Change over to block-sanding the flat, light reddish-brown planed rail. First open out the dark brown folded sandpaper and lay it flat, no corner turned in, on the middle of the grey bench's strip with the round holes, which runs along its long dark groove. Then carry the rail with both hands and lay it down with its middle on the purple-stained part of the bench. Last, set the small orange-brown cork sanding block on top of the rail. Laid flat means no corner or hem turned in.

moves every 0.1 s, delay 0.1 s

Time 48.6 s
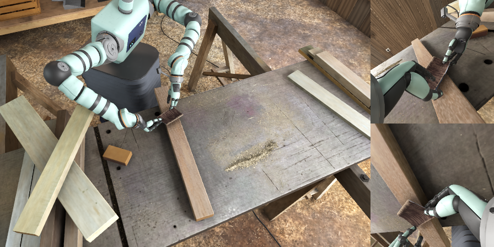C555 R467742422579516560489599488000t513532605i518540605m503540605e381662417 L478736442467594493471497596015t513480604i513441606m505464562e506688539

R499498500500482500500 L495498501
R499498500500482500500 L495498500
R499498500500482500500 L496498500
R500498500500482499500 L496498500
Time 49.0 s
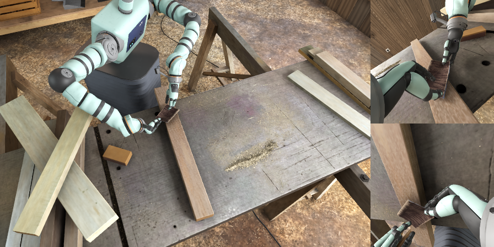C555 R466742422556516581493599486000t512532605i518540605m503540605e385670413 L476736441467594493471497596015t513480604i513441606m505464562e505688538

R500498501500482500500 L496498501
R500498501500482500500 L497499501
R500498501500482500500 L497499500
R499498502500482500500 L496498500
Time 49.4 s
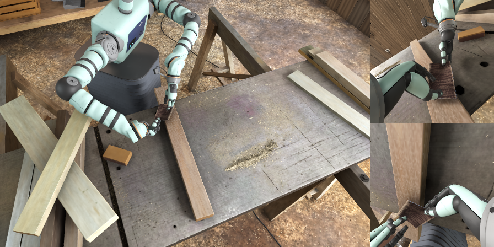C555 R465742422531515594498599485000t512532605i518540605m503540605e390677411 L475736441467594493471497596015t513480604i513441606m505464562e504688537

R499498502500482500500 L495498501
R500498502500482500500e519513496 L495498501
R500498502500483500500 L496498501
R500498502500485500500 L497498501
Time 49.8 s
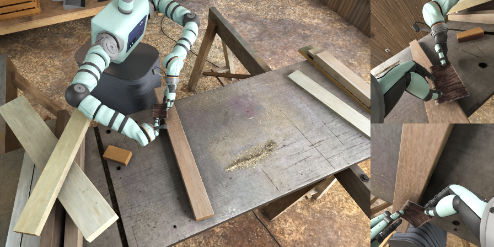C555 R464741422504515599502599485000t512532605i518540605m503540605e398683409 L473736440467594493471497596015t513480604i513441606m505464562e504687537

R499501501500490500500 L496498500
R499503501500494500500 L496498500
R499502502 L497498501
hold
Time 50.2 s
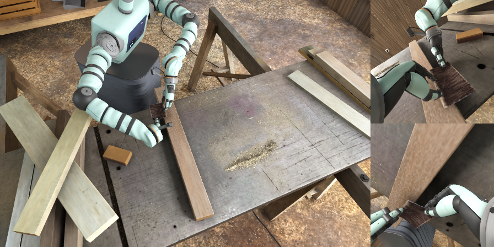C555 R464743422491515598504599486000t512532605i518540605m503540605e401685408 L472736440467594493471497596015t513480604i513441606m505464562e503687536

hold
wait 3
R500499502
hold
R500498501
